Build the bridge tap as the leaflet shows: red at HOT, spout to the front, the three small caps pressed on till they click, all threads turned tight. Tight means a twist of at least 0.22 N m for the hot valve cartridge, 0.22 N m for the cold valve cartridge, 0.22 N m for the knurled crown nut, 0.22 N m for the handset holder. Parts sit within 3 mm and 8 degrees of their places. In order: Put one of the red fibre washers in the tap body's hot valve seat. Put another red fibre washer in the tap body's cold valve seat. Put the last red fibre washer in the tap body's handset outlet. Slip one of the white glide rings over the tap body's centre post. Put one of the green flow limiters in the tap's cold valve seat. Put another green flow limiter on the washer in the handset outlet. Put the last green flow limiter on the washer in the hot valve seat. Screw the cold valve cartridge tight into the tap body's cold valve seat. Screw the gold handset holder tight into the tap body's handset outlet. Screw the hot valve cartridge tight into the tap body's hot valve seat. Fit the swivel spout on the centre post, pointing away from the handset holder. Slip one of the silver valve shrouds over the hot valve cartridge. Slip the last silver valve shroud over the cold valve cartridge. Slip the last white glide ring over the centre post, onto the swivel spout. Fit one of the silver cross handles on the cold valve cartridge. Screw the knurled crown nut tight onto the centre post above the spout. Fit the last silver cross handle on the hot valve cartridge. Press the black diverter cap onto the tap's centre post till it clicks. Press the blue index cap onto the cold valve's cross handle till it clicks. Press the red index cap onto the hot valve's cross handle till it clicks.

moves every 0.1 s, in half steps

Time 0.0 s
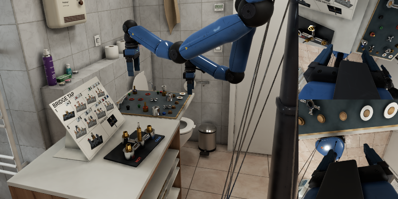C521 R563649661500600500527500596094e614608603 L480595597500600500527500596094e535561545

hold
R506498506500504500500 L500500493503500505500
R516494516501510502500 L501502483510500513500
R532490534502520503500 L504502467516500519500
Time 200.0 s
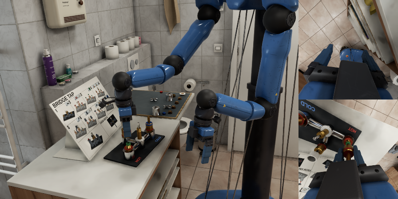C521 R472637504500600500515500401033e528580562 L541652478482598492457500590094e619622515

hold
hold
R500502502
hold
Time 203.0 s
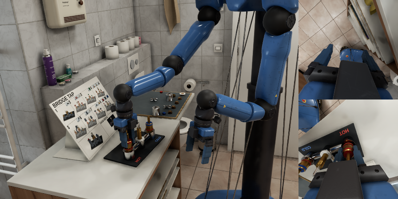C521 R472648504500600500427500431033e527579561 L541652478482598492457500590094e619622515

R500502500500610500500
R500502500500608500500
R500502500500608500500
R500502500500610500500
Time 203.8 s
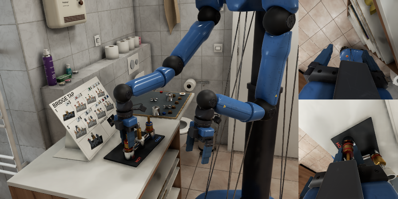C521 R472648504500600500438500578033e528580561 L541652478482598492457500590094e619622515

R500500500500610500500
R500500500500608500500
R500500500500608500500
R500500500500610500500
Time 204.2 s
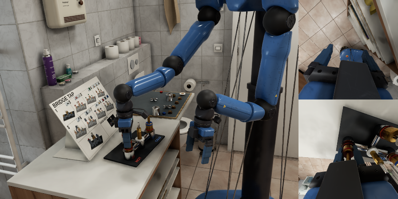C521 R472649504500600500516500599033e528580561 L541652478482598492457500590094e619622515

R500500500500610500500
R500500500500608500500
R500500500500608500500
R500500500500608500500
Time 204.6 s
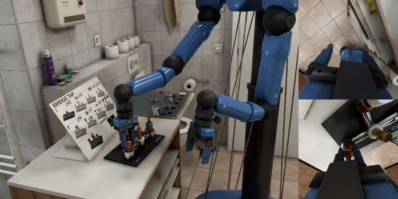C521 R472649504500600500584500555033e528580561 L541652478482598492457500590094e619622515

R500500500500610500500
R500500500500602500500
R500500500500562500500
R500500500500522500500
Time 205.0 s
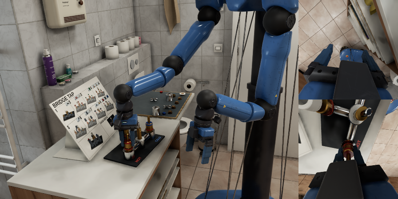C521 R472649504500600500599500490033e528580561 L541652478482598492457500590094e619622515

hold
hold
R500500500500500500513
hold
hold
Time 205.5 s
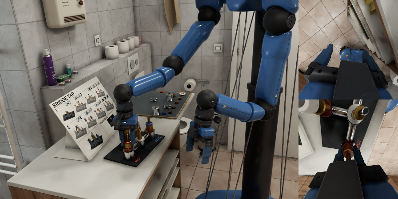C521 R472649504500600500599500488037e528580561 L541652478482598492457500590094e619622515

hold
hold
hold
R502500500500492500500
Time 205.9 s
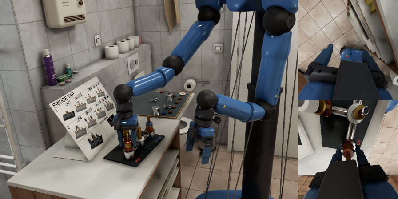C521 R472649504500600500599500489046e528580561 L541652478482598492457500590094e619622515

R502500500500454500500
R500500500500412500500
R500498500500394500500
R500498500500392500500
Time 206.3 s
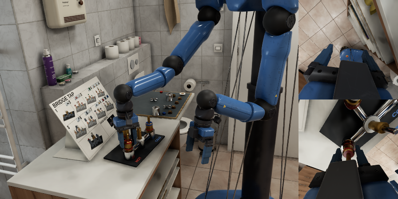C521 R472649504500600500586500551046e528580561 L541652478482598492457500590094e619622515

R500500502500392500500
R500500502500392500500
R500500500500392500500
R500498500500390500500
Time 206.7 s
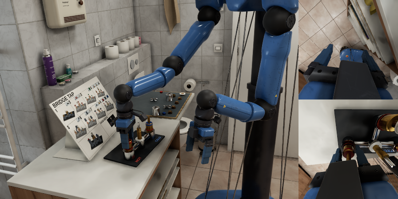C521 R472649504500600500521500598046e528580561 L541652478482598492457500590094e619622515

R502498500500390500500
R502500500500392500500
R500500500500392500500
R500498500500390500500
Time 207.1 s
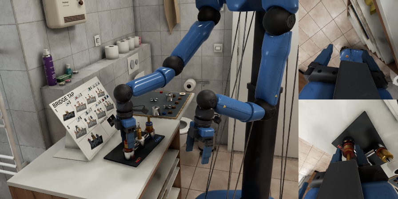C521 R472649504500600500442500581046e528580561 L541652478482598492457500590094e619622515

R500498500500392500500
R500500500500392500500
R500500502500392500500
R500500502500392502500
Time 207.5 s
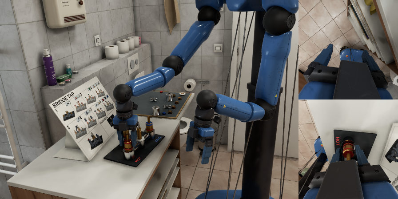C521 R472649504500600500401500512046e527580561 L541652478482598492457500590094e619622515

R500500500500390502500
R502500500500390500500
R500498500500392500500
R500500500500392500500
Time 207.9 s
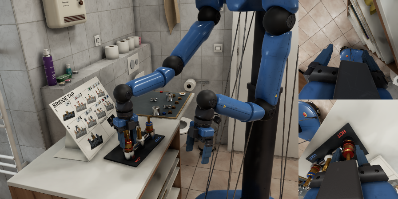C521 R472649504500600500424500435046e528580561 L541652478482598492457500590094e619622515

R500498500500392500500
R500498500500392502500
R500500500500390502500
R502500502500398500500
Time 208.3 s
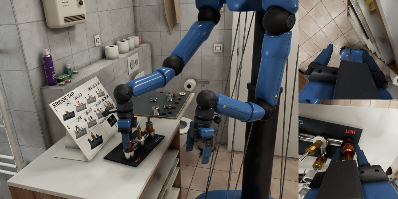C521 R472649504500600500497500400046e528580561 L541652478482598492457500590094e619622515

R500498500500438500500
R500500500500478500500
hold
R500500500500502500476
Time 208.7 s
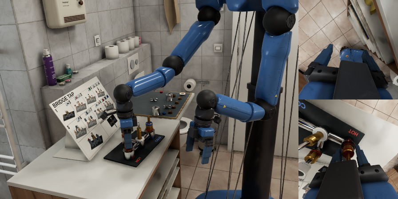C521 R472649504500600500515500401046e528580561 L541652478482598492457500590094e619622515

hold
hold
hold
hold
hold
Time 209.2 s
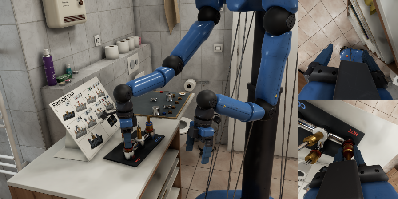C521 R472649504500600500514500401033e527580561 L541652478482598492457500590094e619622515

R502498500500508500500
R502498500500546500500
R502498500500586500500
R502498500500604500500
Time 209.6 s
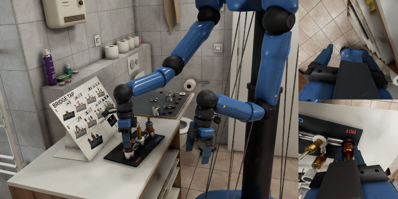C521 R472649504500600500480500402033e528580561 L541652478482598492457500590094e619622515

R502498500500608500500
R502498500500608500500
R500498500500608500500
R500498500500610500500
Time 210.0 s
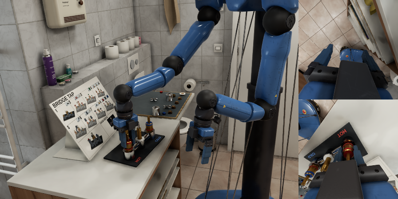C521 R472649504500600500415500448033e528580561 L541652478482598492457500590094e619622515

R500498500500610500500
R500498500500608500500
R500498498500608500500
R500498498500610500500
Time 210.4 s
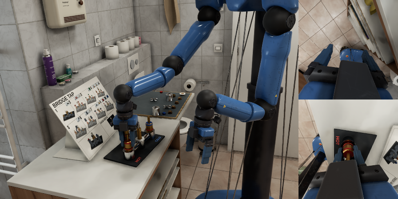C521 R472649504500600500404500528033e527580561 L541652478482598492457500590094e619622515

R500498498500610500500
R500498500500610500500 L500500500
R500498500500608500500
R500498500500608500500
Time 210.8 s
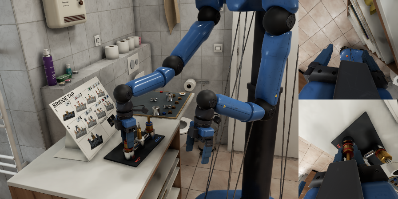C521 R472649504500600500456500590033e528580561 L541652478482598492457500590094e619622515

R500498500500610500500
R500498500500610500500
R500498500500608500500
R500498500500608500500
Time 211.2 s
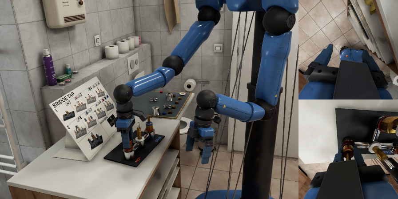C521 R472649504500600500536500593033e528580561 L541652478482598492457500590094e619622515

R500496500500610500500
R500496500500610500500
R500496500500608500500
R500496500500608500500
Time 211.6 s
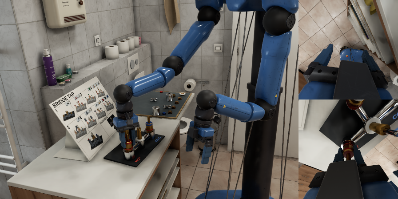C521 R472649504500600500593500536033e528580561 L541652478482598492457500590094e619622515

R500496500500602500500
R500496500500564500500
R500496500500522500500
hold
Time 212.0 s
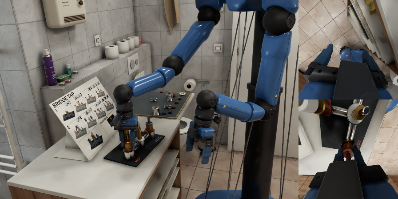C521 R472649504500600500599500488033e528580561 L541652478482598492457500590094e619622515

hold
hold
R500496500500500500512
hold
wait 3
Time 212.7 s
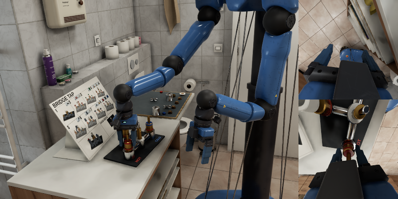C521 R472648504500600500599500488045e527580561 L541652478482598492457500590094e619622515

hold
R502502502500492500500
R502502502500454500500
R502500500500414500500
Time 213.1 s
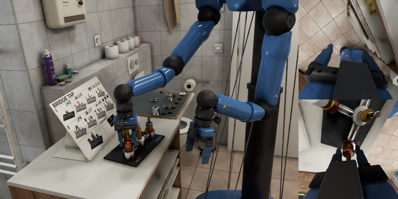C521 R472649504500600500599500512045e528580561 L541652478482598492457500590094e619622515

R500498500500394500500
R500498500500390500500
R500500502500392500500
R500500502500392500500
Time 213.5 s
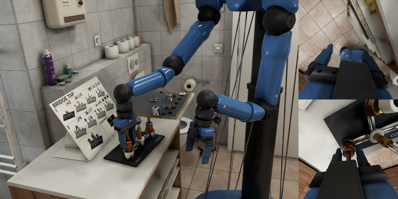C521 R472649504500600500558500581045e528580561 L541652478482598492457500590094e619622515

R500500500500392500500
R500500500500392500500
R502498500500390500500
R502498500500390500500
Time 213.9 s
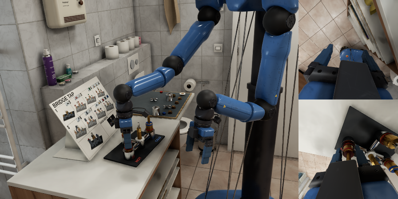C521 R472649504500600500479500598045e528580561 L541652478482598492457500590094e619622515

R500500500500392500500
R500500500500392502500
R500498502500392502500
R502500502500392500500
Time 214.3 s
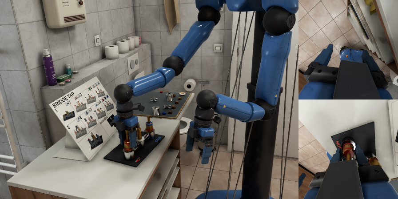C521 R472649504500600500414500551045e528580561 L541652478482598492457500590094e619622515

R500500500500392500500
R500498500500390500500
R500498500500390500500
R500500500500392500500
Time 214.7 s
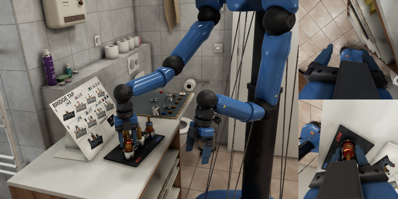C521 R472649504500600500404500471045e528580561 L541652478482598492457500590094e619622515

R500500500500392502500
R500500500500392502500
R502500500500390500500
R500498500500390500500
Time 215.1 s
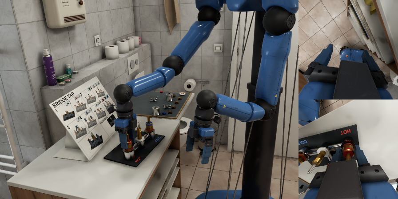C521 R472649504500600500457500410045e528580561 L541652478482598492457500590094e619622515

R500498502500392500500
R500500500500400500500
R500500500500438500500
R500498500500478500500
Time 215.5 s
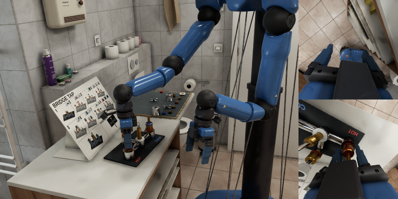C521 R472649504500600500514500401045e527579561 L541652478482598492457500590094e619622515

hold
R500500500500500500476
hold
hold
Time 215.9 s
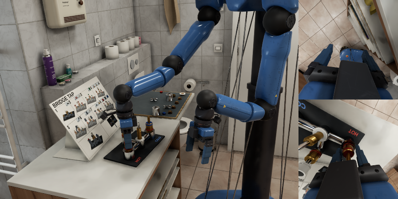C521 R472649504500600500515500401038e527579561 L541652478482598492457500590094e619622515

hold
hold
hold
R502498500500508502500
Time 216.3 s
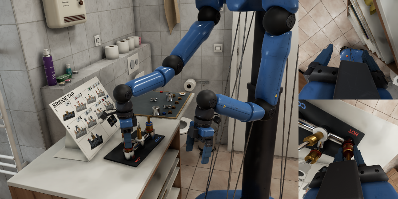C521 R472649504500600500514500401033e527579561 L541652478482598492457500590094e619622515

R500498500500546502500
R502498500500588500500
R502498500500606500500
R502498500500608500500
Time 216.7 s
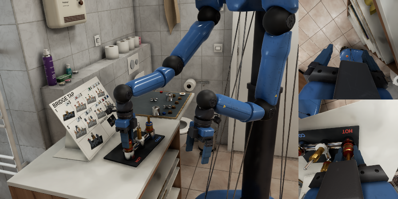C521 R472649504500600500452500413033e528580561 L541652478482598492457500590094e619622515

R500498500500608500500
R500498500500608500500
R500498500500610500500
R500498500500610500500
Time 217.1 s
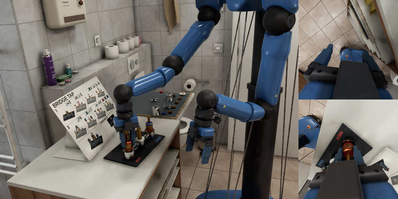C521 R472649504500600500403500477033e527580561 L541652478482598492457500590094e619622515

R500498500500608500500
R500498500500608500500
R500498500500610500500
R500498500500610500500
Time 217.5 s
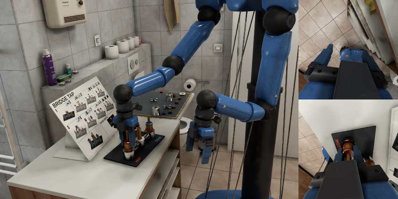C521 R472649504500600500417500556033e527580561 L541652478482598492457500590094e619622515

R500498500500608500500
R500498500500608500500
R500498500500610500500
R500496500500610500500
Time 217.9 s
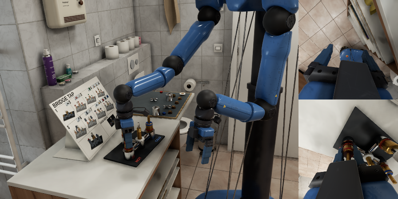C521 R472649504500600500485500599033e528580561 L541652478482598492457500590094e619622515

R500496500500610500500
R500496500500608500500
R500496500500608500500
R500496500500610500500
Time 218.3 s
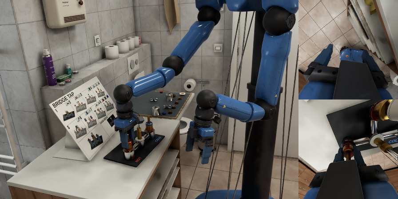C521 R472649504500600500563500578033e528580561 L541652478482598492457500590094e619622515

R500496500500610500500
R500496500500608500500
R500496500500608500500
R500496500500602500500
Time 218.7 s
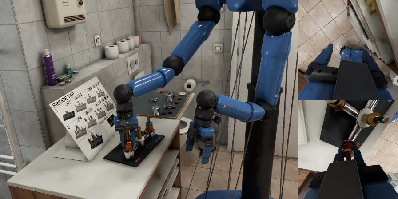C521 R472649504500600500600500507033e528580561 L541652478482598492457500590094e619622515

R500496500500564500500
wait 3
R500496500500500500513
hold
hold
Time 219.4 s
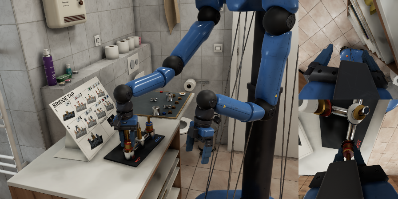C521 R472649504500600500599500488033e528580561 L541652478482598492457500590094e619622515

hold
hold
hold
R502502502500476500500
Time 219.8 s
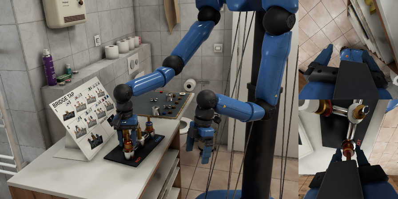C521 R472649504500600500599500488046e527580561 L541652478482598492457500590094e619622515

R502500502500432500500
R502500502500400500500
R500500500500392500500
R500500500500392500500
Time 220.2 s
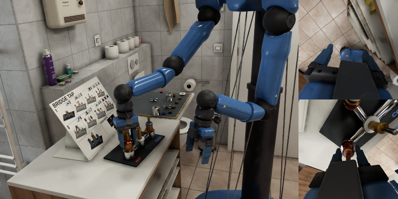C521 R472649504500600500586500551046e528580561 L541652478482598492457500590094e619622515

R500498500500390500500
R500500500500390500500
R500500500500392500500
R500498502500392500500
